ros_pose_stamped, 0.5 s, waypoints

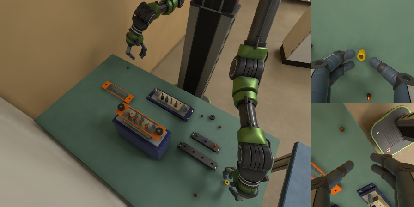R 297 -241 127, 0 0 -100, -86 51 0, 30, tips 0 -24 146, 12 23 147, -12 23 147. L 607 452 44, -8 -6 -99, 77 63 -10, 26, tips 0 22 145, 12 -21 146, -12 -21 146. Base. Camera 825 255 763, -43 -31 -85, -56 83 -2
right_pose: {position: {x: 0.2973, y: -0.2411, z: 0.1269}, orientation: {x: -0.496, y: 0.869, z: 0.000, w: 0.000}}
right_gripper: {position: 0.0297}
right_thumb: {thumb_x: 0.0000, thumb_y: -0.0238, thumb_z: 0.1455}
right_index: {index_x: 0.0115, index_y: 0.0229, index_z: 0.1470}
right_middle: {middle_x: -0.0115, middle_y: 0.0232, middle_z: 0.1469}
left_pose: {position: {x: 0.6066, y: 0.4523, z: 0.0445}, orientation: {x: -0.426, y: -0.903, z: 0.045, w: 0.023}}
left_gripper: {position: 0.0257}
left_thumb: {thumb_x: 0.0000, thumb_y: 0.0220, thumb_z: 0.1453}
left_index: {index_x: 0.0115, index_y: -0.0207, index_z: 0.1465}
left_middle: {middle_x: -0.0115, middle_y: -0.0209, middle_z: 0.1460}
base: {forward: 0.0000, left: 0.0000, turn_left: 0.000}

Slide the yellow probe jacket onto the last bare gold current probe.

right_pose: {position: {x: 0.2971, y: -0.2409, z: 0.1271}, orientation: {x: -0.496, y: 0.869, z: 0.001, w: 0.001}}
right_gripper: {position: 0.0303}
right_thumb: {thumb_x: 0.0000, thumb_y: -0.0245, thumb_z: 0.1454}
right_index: {index_x: 0.0115, index_y: 0.0227, index_z: 0.1470}
right_middle: {middle_x: -0.0115, middle_y: 0.0240, middle_z: 0.1468}
left_pose: {position: {x: 0.6070, y: 0.4498, z: 0.0208}, orientation: {x: -0.426, y: -0.903, z: 0.045, w: 0.023}}
left_thumb: {thumb_x: 0.0000, thumb_y: 0.0221, thumb_z: 0.1453}
left_index: {index_x: 0.0115, index_y: -0.0212, index_z: 0.1464}
left_middle: {middle_x: -0.0115, middle_y: -0.0214, middle_z: 0.1460}
